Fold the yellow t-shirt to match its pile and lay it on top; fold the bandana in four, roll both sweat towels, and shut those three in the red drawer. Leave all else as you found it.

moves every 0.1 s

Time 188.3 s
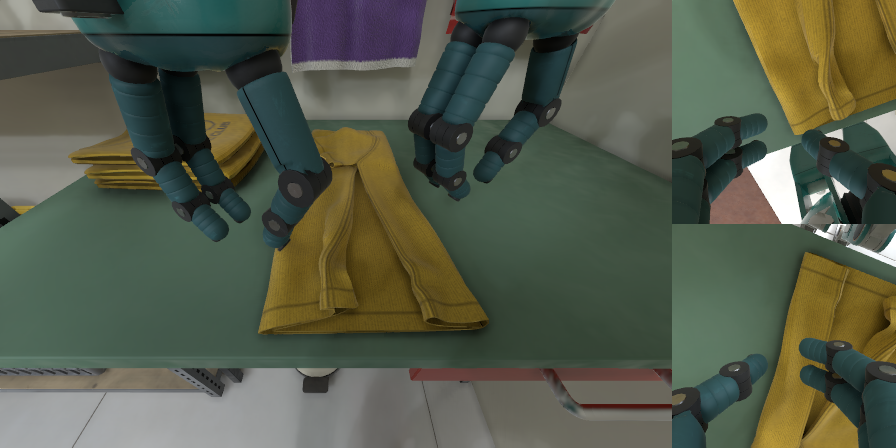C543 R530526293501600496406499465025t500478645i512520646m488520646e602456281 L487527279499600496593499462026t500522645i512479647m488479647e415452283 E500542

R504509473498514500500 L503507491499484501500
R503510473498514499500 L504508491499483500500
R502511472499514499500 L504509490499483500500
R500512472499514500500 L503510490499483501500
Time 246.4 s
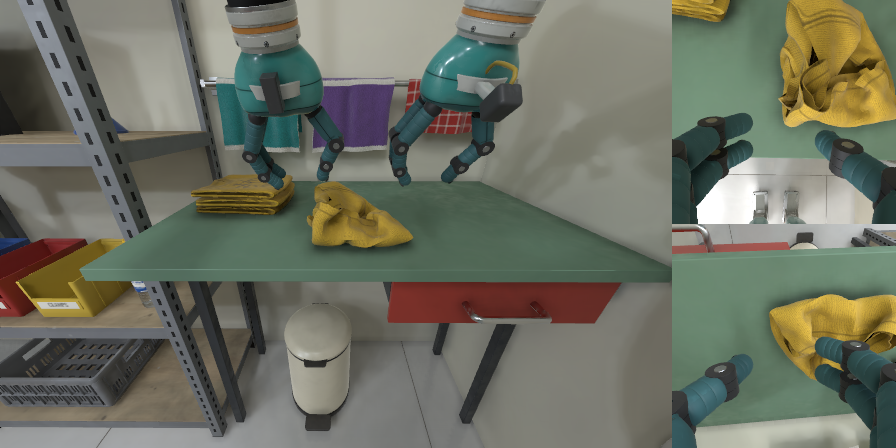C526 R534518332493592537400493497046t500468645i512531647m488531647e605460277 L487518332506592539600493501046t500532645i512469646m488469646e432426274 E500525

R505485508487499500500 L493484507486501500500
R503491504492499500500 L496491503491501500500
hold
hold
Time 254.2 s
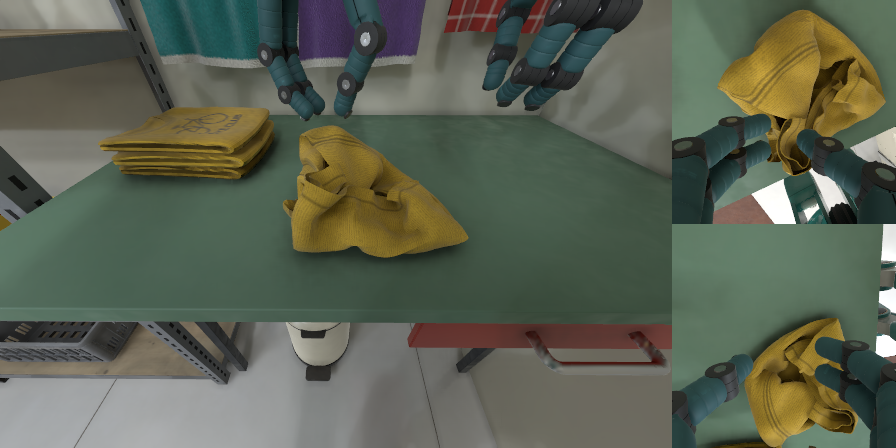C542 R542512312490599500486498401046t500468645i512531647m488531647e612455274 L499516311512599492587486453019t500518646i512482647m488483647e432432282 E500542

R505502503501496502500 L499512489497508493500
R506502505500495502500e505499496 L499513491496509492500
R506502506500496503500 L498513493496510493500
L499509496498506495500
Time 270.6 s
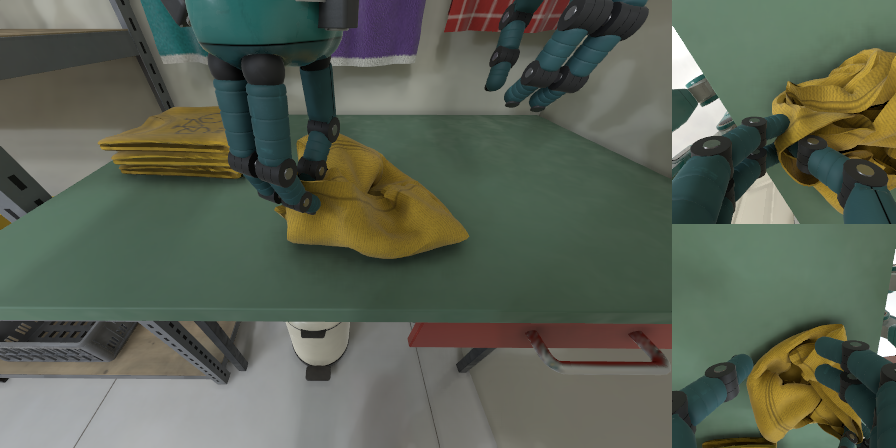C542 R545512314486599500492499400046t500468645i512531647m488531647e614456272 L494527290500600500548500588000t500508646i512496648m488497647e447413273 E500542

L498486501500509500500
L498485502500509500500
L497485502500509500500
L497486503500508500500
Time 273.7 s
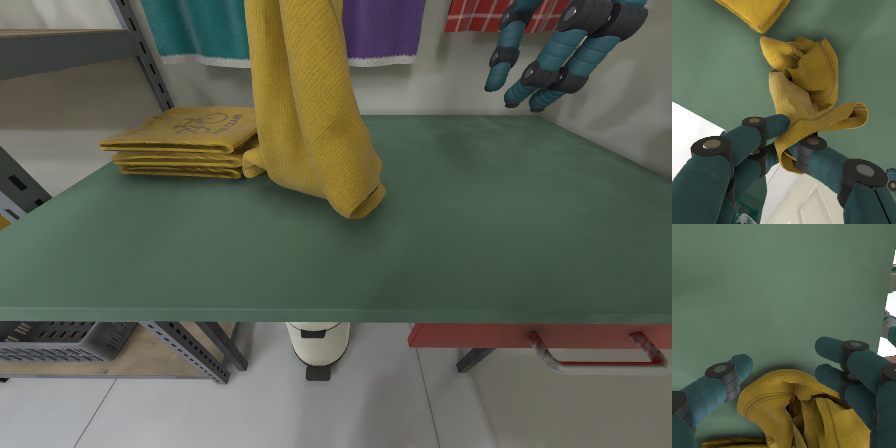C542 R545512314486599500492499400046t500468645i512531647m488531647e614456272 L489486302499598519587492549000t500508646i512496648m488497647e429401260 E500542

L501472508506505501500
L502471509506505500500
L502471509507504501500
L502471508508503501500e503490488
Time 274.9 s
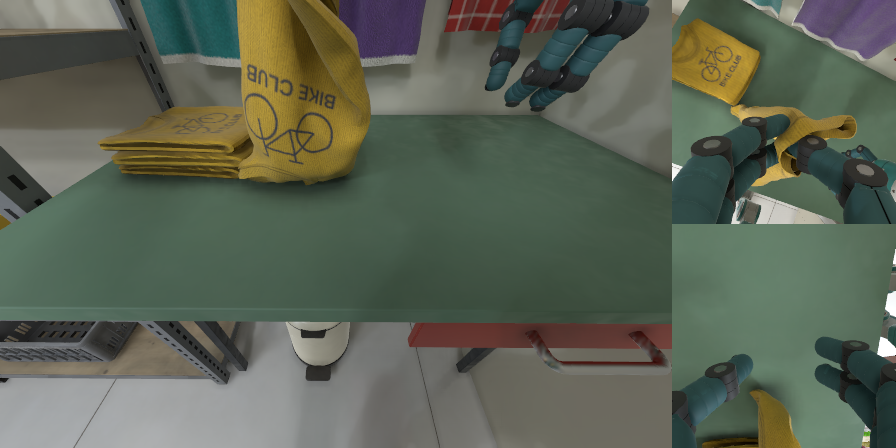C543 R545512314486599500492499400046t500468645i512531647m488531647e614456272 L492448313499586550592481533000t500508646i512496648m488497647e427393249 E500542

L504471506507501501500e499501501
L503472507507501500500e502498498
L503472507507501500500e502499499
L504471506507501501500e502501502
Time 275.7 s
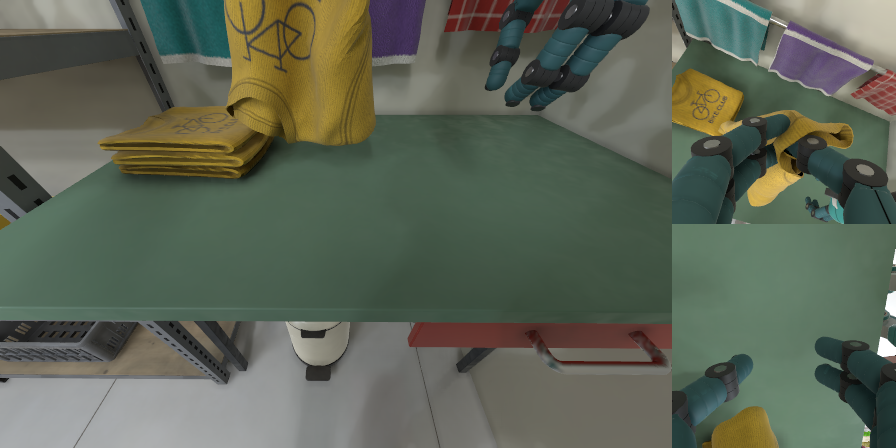C542 R545512314486599500492499400046t500468645i512531647m488531647e614456272 L495427318499577564594478527000t500508646i512496648m488497647e429392249 E500542

hold
hold
hold
hold
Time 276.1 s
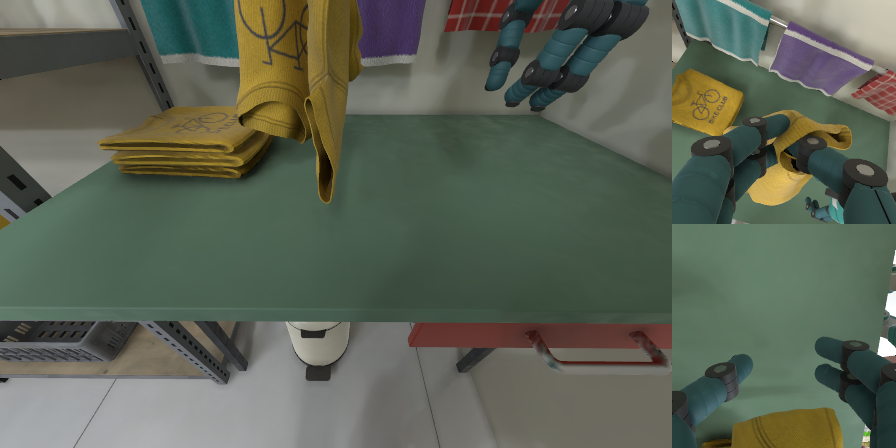C542 R545512314486599500492499400046t500468645i512531647m488531647e614456272 L495427318499577564594478527000t500508646i512496648m488497647e429392249 E500542

E500497
E500480
E500450
E500416
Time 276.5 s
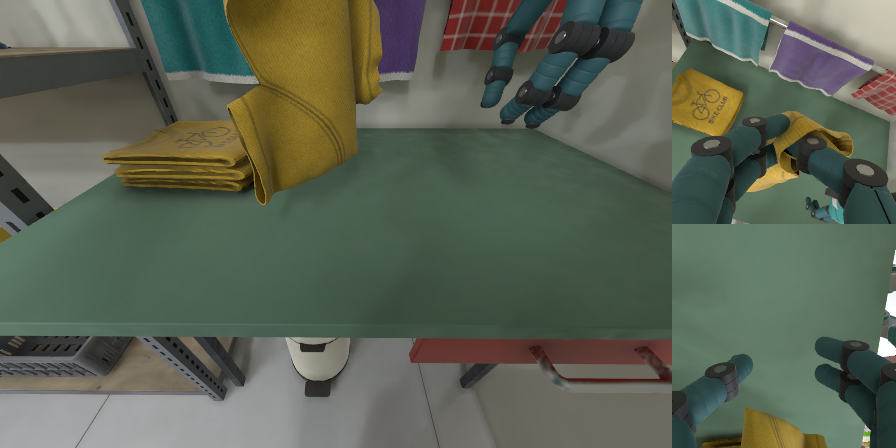C538 R545514314486599500492499400046t500468645i512531647m488531647e614457272 L495429318499577564594478527000t500508646i512496648m488497647e429394248 E500538

E500391
E500381
E500390
E500415
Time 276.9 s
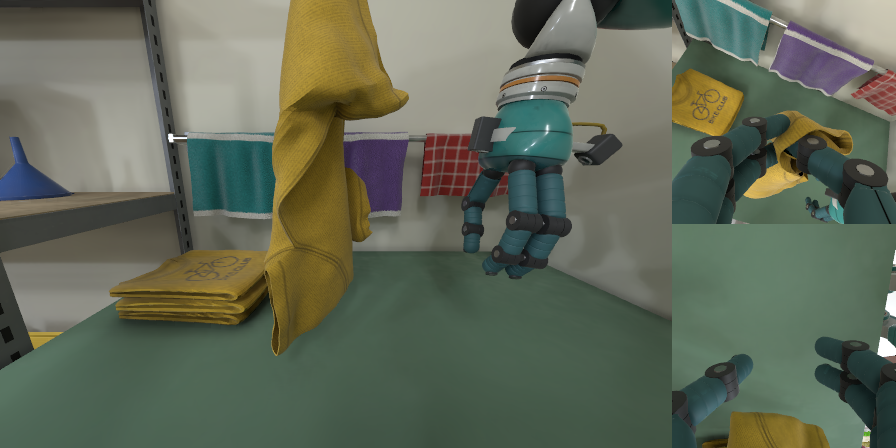C511 R545524313486599500492499400046t500468645i512531647m488531647e614468271 L494439317499577564593478528000t500508646i512496648m488497647e429405247 E500510

hold
hold
hold
hold
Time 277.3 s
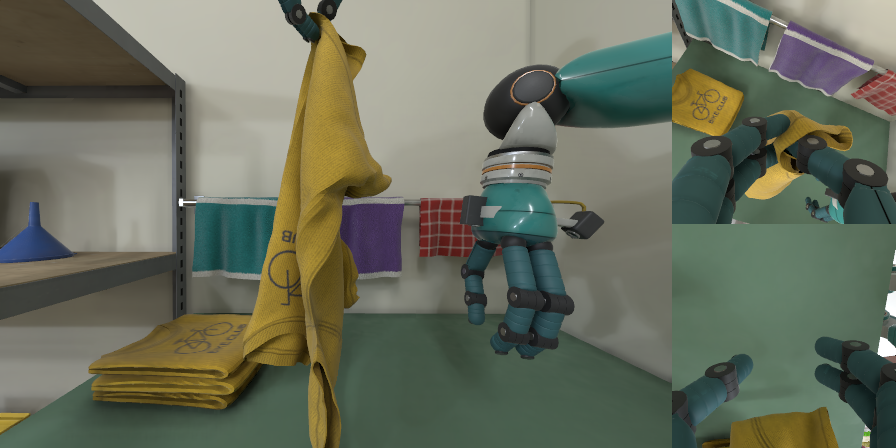C501 R545528314486599500492499400046t500468645i512531647m488531647e614471272 L494443317499577564593478528000t500508646i512496648m488497647e429408248 E500500

hold
hold
hold
hold
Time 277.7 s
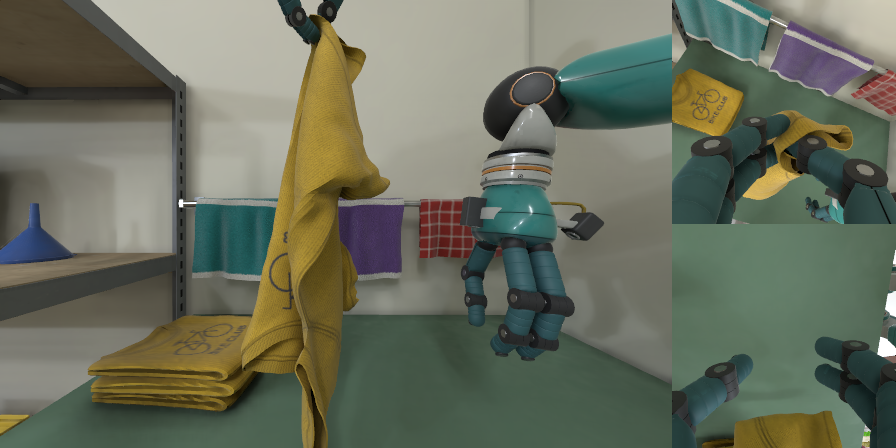C501 R545528314486599500492499400046t500468645i512531647m488531647e614472272 L494443317499577564593478528000t500508646i512496648m488497647e429408248 E500500

hold
hold
hold
hold
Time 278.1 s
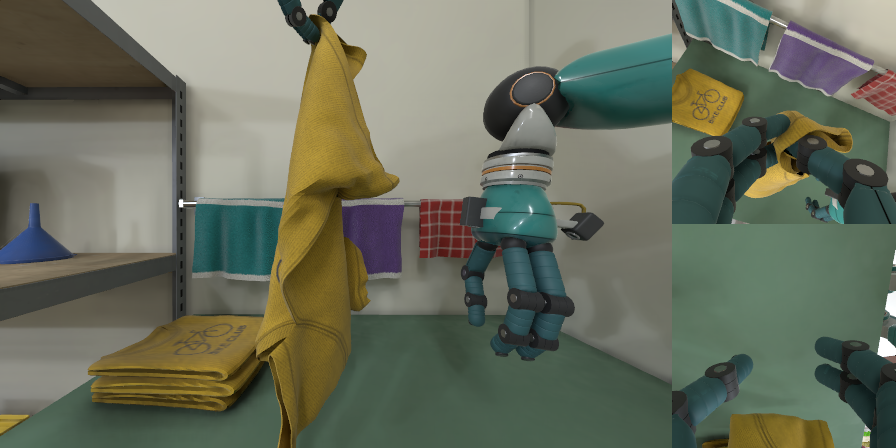C501 R545528314486599500492499400046t500468645i512531647m488531647e614472272 L494443317499577564593478528000t500508646i512496648m488497647e429408248 E500500

hold
hold
hold
hold
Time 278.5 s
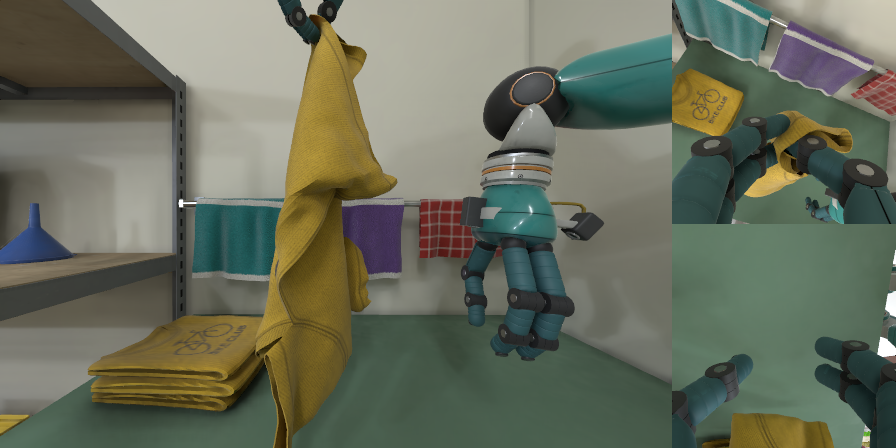C501 R545528314486599500492499400046t500468645i512531647m488531647e614472272 L494443317499577564593478528000t500508646i512496648m488497647e429408248 E500500

hold
hold
hold
hold
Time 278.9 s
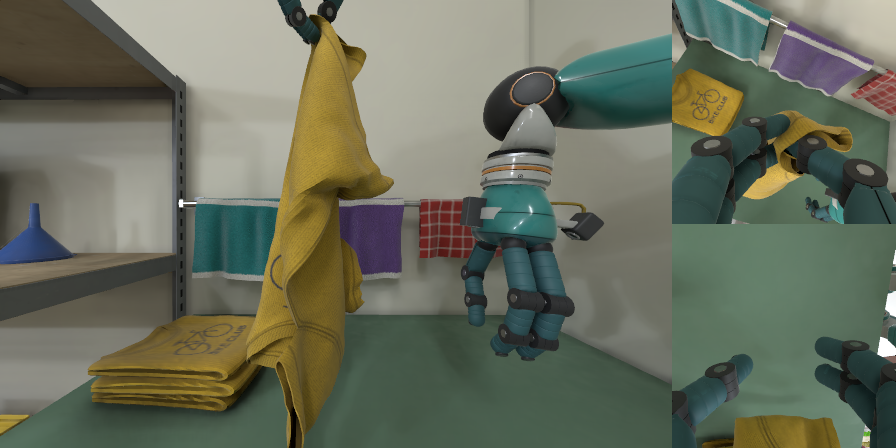C501 R545528314486599500492499400046t500468645i512531647m488531647e614472272 L494443317499577564593478528000t500508646i512496648m488497647e429408248 E500500

hold
hold
L501500501
L501500502 B498501500
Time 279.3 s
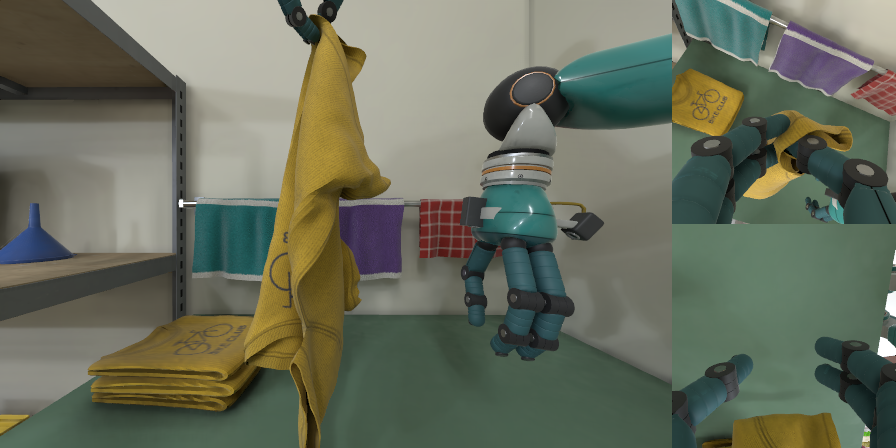C501 R545528314486599500492499400046t500468645i512531647m488531647e614472272 L494443318499577564593478528000t500508646i512496648m488497647e429408248 E500500

L502500503 B497503500
L503500503 B496504500
L504500505 B494504500
L506500507 B493505500
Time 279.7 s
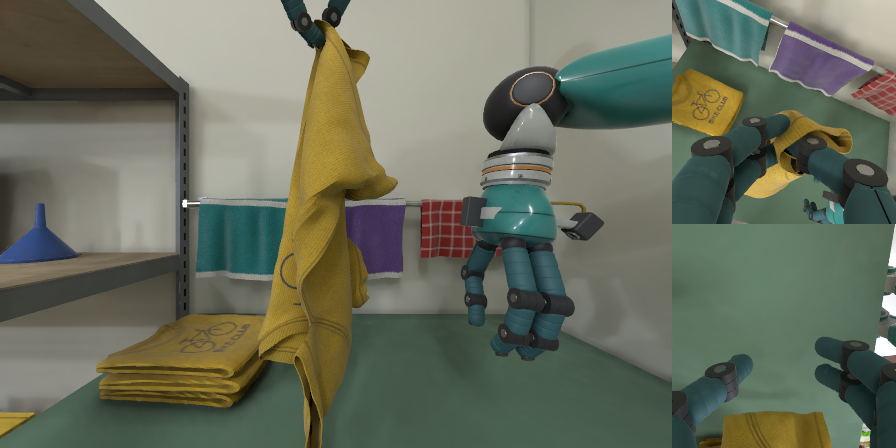C501 R545528314486599500492499400046t500468645i512531647m488531647e614471272 L496443320499577564593478528000t500508646i512496648m488497647e431409249 E500500

L507500507 B492507500
L507499508 B491508500
L507500510 B490508500
L508500511 B490508500
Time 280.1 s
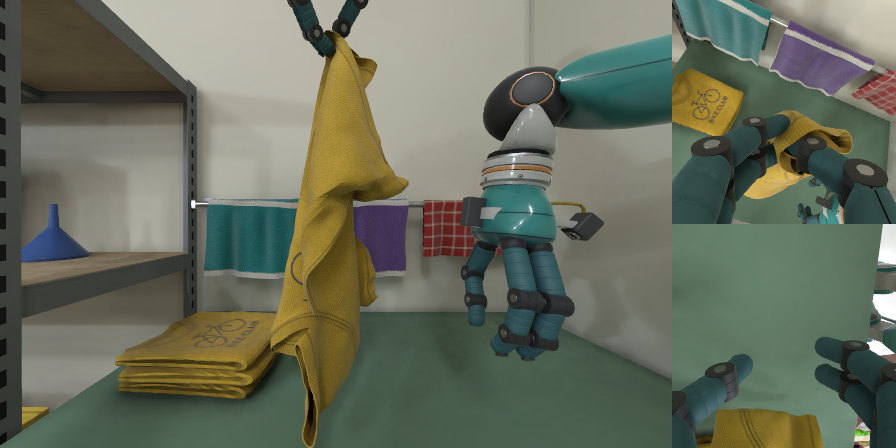C501 R545528314486599500492499400046t500468645i512531647m488531647e614471272 L499443323499577564593478528000t500508646i512496648m488497647e435409251 E500500

L510500511 B489509499
L510500512 B488510499
L510500512 B488510500
L509500512 B488510500
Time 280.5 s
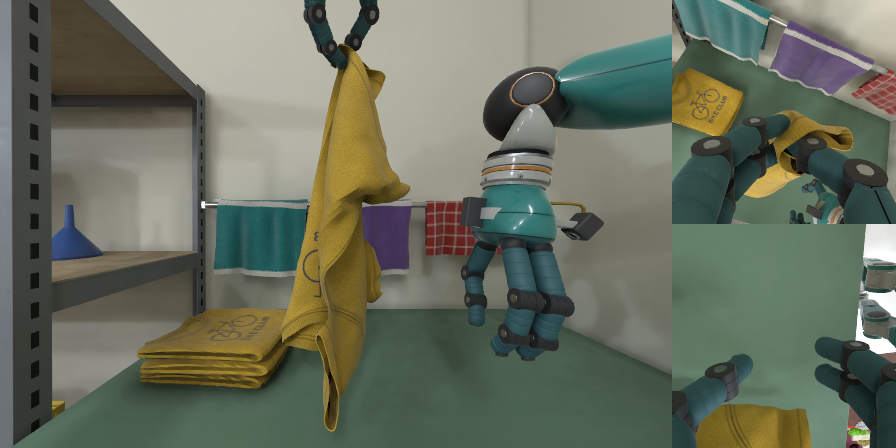C501 R545528314486599500492499400046t500468645i512531647m488531647e614472272 L503443329499577564593478528000t500508646i512496648m488497647e441411255 E500500

L510500513 B488510500
L511501513 B488510500
L511500512 B488510500
L510500512 B488510500
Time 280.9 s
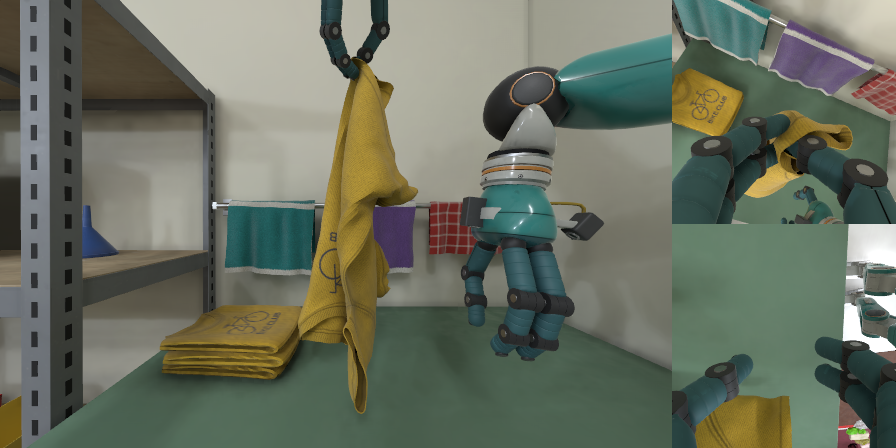C501 R544528314486599500492499400046t500468645i512531647m488531647e614472272 L508443334499577564593478528000t500508646i512496648m488497647e447413258 E500500

L509500511 B488510500
L509500511 B489509500
L508500510 B490508500
L508500510 B490508500
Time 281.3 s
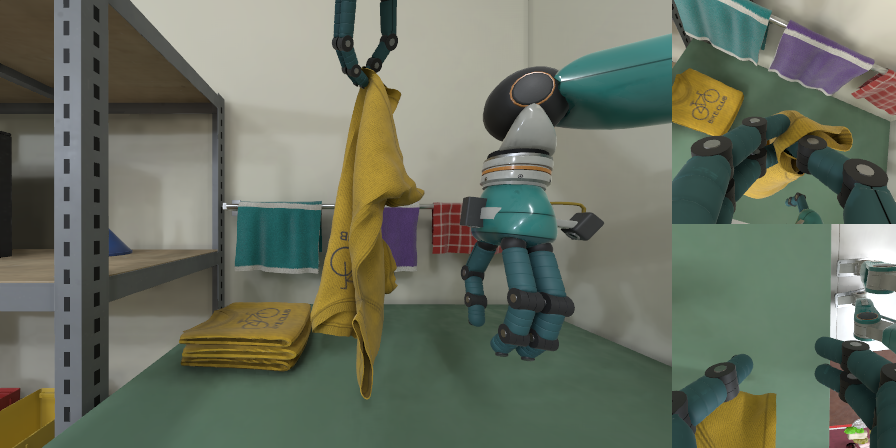C501 R545528314486599500492499400046t500468645i512531647m488531647e614472272 L511443339499576564594478528000t500508646i512496648m488497647e453416261 E500500

L507500509 B491507499
L506500507 B493506499
L505500506 B494505500
L504501506 B495504500
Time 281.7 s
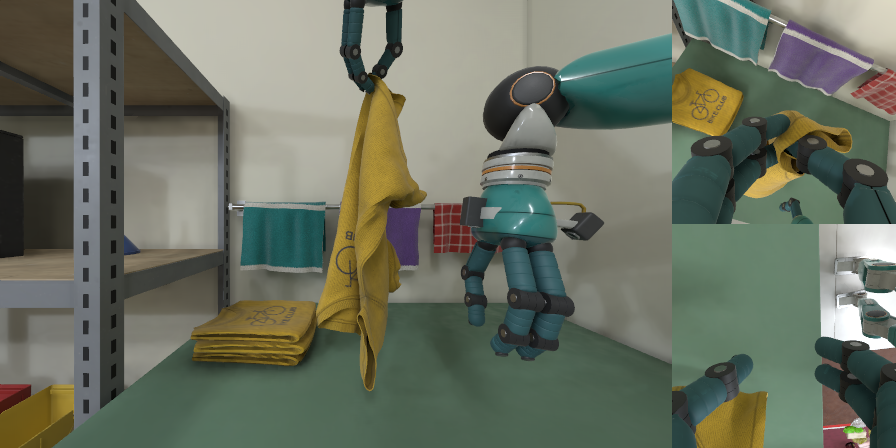C501 R545528314486599500492499400046t500468645i512531647m488531647e614472272 L514443343499576565594478528000t500508646i512496648m488497647e457418262 E500500

L503500504 B497503500
B498502500
L501500501
hold
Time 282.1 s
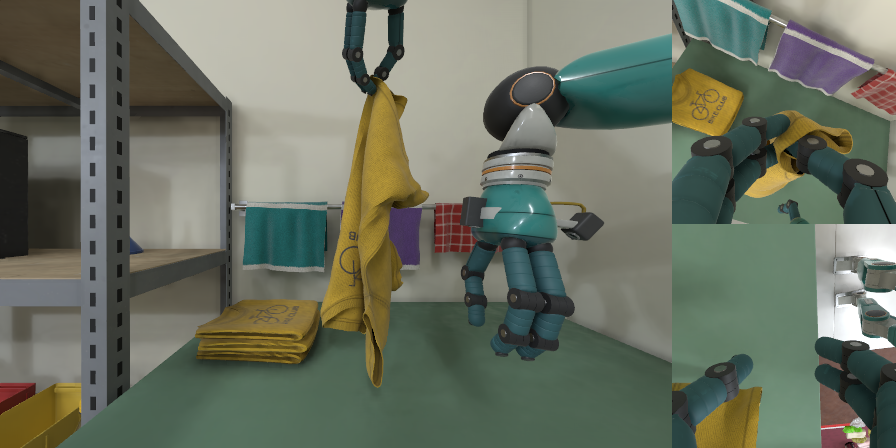C501 R545528314486599500492499400046t500468645i512531647m488531647e614472272 L515443344499576565594478528000t500508646i512496648m488497647e459419263 E500500

hold
hold
hold
hold
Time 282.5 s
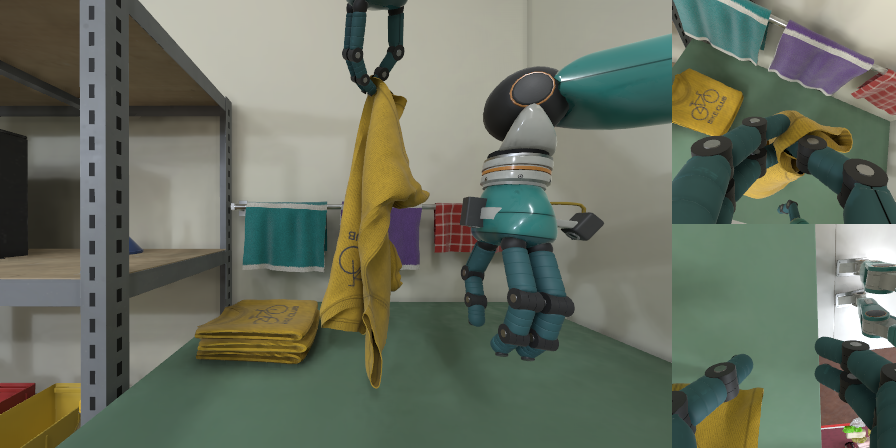C501 R545528314486599500492499400046t500468645i512531647m488531647e614472272 L515443344499576565594478528000t500508646i512496648m488497647e459419262 E500500

hold
R501493502507498499500
R502486504514497498500
R503483504516497498500
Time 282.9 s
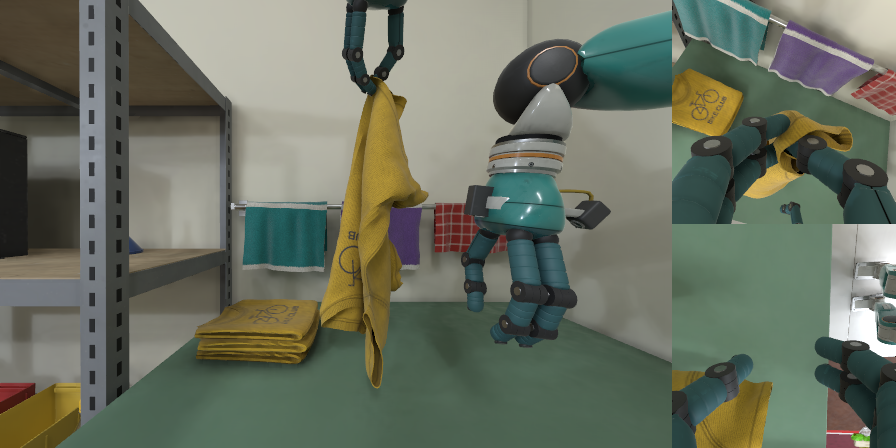C501 R545524315488598513495512401046t500468645i512531647m488531647e616470270 L515443344499576565594478528000t500508646i512496648m488497647e459419262 E500500

R503483504516496497500
R503484505516496497500
R502484505516497498500
R503484505517497498500
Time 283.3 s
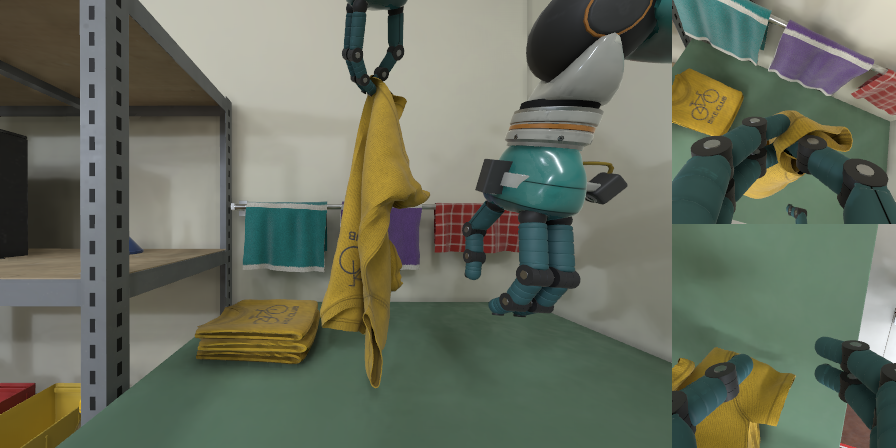C501 R546517318490593536501536407046t500468645i512531647m488531647e619466266 L515443344499576565594478528000t500508646i512496648m488497647e459419262 E500500

R503484505517496497500
R503485505516496497500
R503485505516497498500
R503485505516496498500
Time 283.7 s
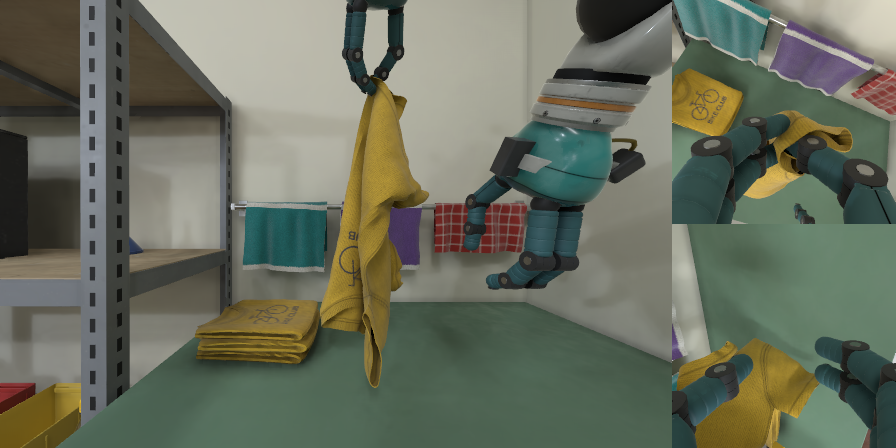C501 R548510321491581557508558419046t500468645i512531647m488531647e623464262 L515443344499576565594478528000t500508646i512496648m488497647e459419262 E500500

R503484505516496497500
R503485505516497497500
R503485505516497498500
R503485505516496498500
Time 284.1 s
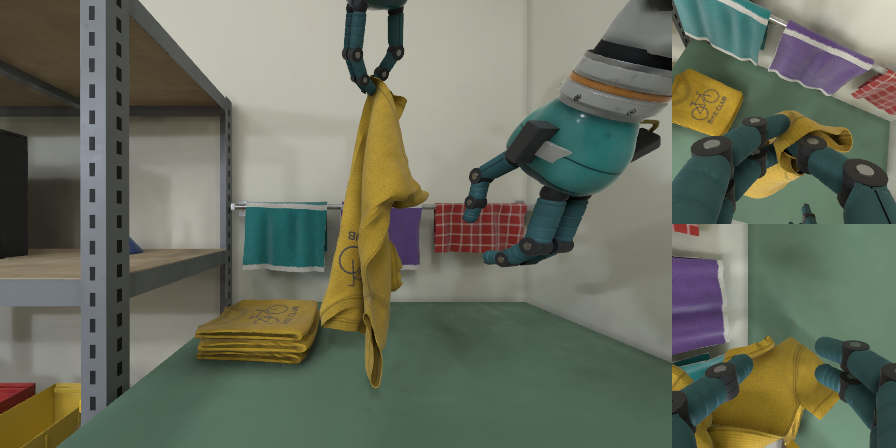C501 R549503323490566575515575436046t500468646i512531647m488531647e626464258 L515443344499576565594478528000t500508646i512496648m488497647e459419262 E500500

R503485506516496497500
R503485506517496497500
R503485505517497498500
R503485505516497498500
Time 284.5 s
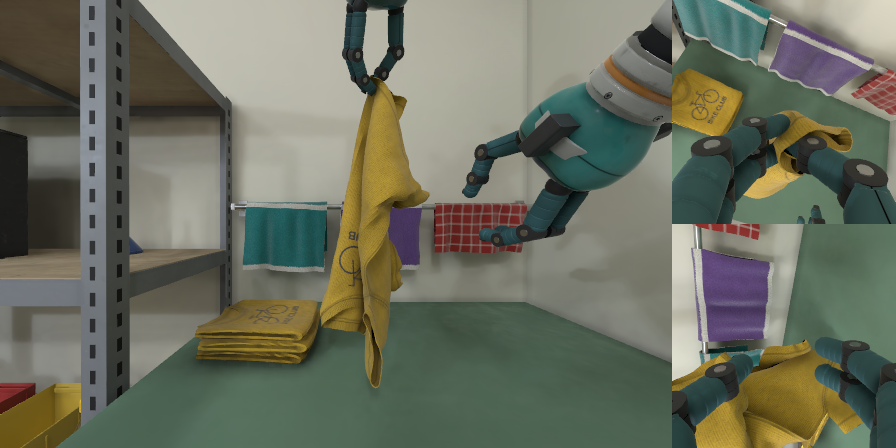C501 R550495326488545588521588458046t500468646i512531647m488531647e629465254 L515443344499576565594478528000t500508646i512496648m488497647e459419262 E500500

R503486505515496498500e506501490
R502491503510498498500
hold
R500501501500500500500
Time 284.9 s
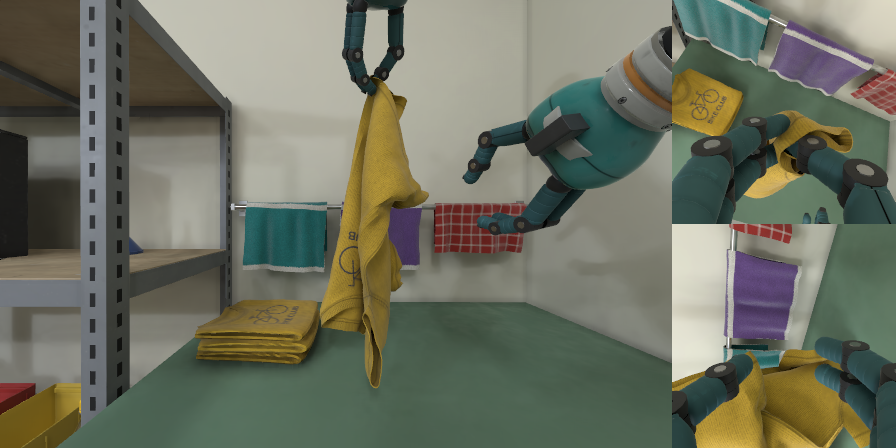C501 R551492327487535593524592469046t500468646i512531647m488531647e630466252 L515443344499576565594478528000t500508646i512496648m488497647e459419262 E500500

hold
hold
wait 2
E498499
E487499
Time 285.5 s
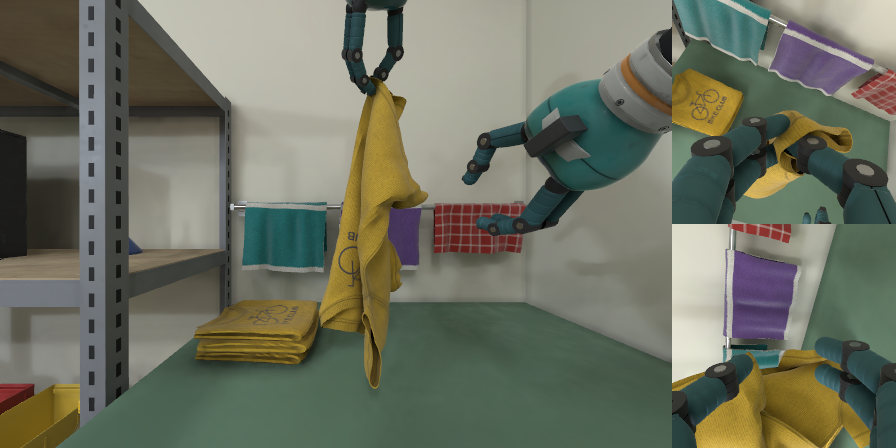C501 R551492328486535592524592469046t500468646i512531647m488531647e630466253 L514443344499576565593478528000t500508646i512496648m488497647e458419262 E500500

E472500
E465500
E473500
hold
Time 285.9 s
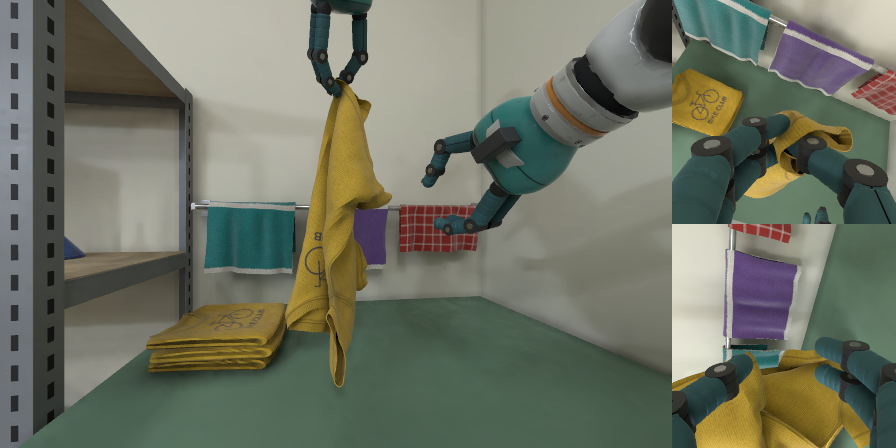C501 R538492333475535590527592472046t500468646i512531647m488531647e626466268 L500443344491576564589478539000t500508646i512496648m488497647e455419256 E493500

hold
hold
hold
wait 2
R501494505493500502500
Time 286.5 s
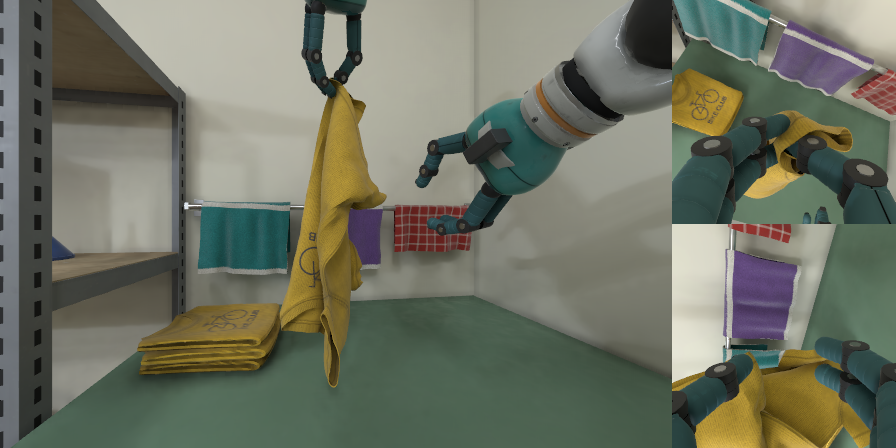C501 R537492333474535590528592472046t500468646i512531647m488531647e626466270 L499443344490576564589478540000t500508646i512496648m488497647e454419256 E492500

R501488511487500504500
R501485512485500505500
R500487511484501505500
R500487511484501505500
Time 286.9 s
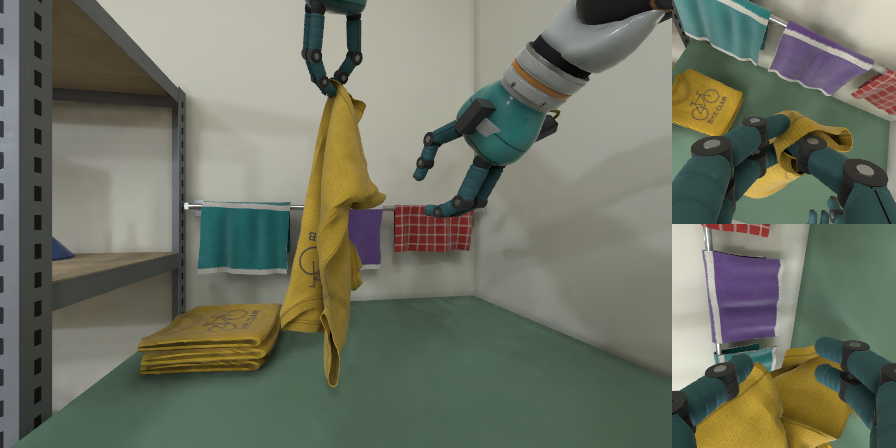C501 R537487338471552580521585452046t500468646i512531647m488531647e625460269 L498443344490576564589478540000t500508646i512496648m488497647e454419256 E492500

R500487511484500505500
R500488511484500505500
R500489511484500505500
R500491510485501505500
